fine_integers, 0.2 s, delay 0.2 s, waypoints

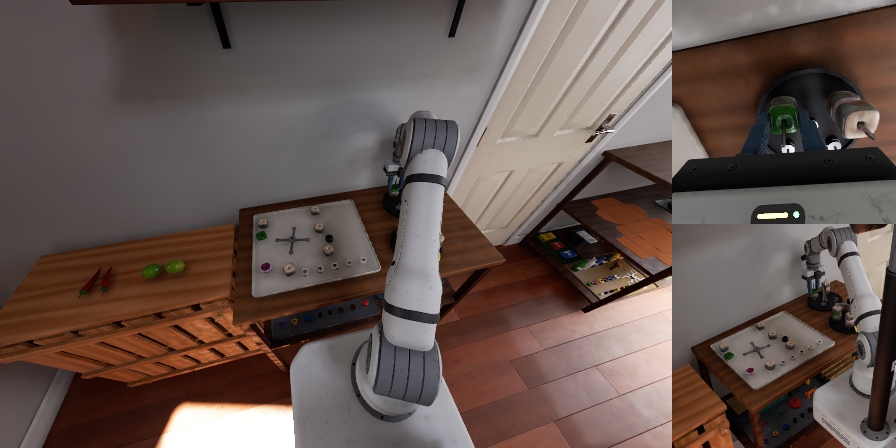R 674 -267 933, 0 0 -100, -7 -100 0, 34. Base. Camera 1 133 1527, 65 -14 -74, -22 -98 0
67392,-26728,93334,-31381,1053,47,3422,0,0,0

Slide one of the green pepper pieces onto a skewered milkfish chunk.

67413,-26738,92878,-31388,1052,16,4323,122,1,0
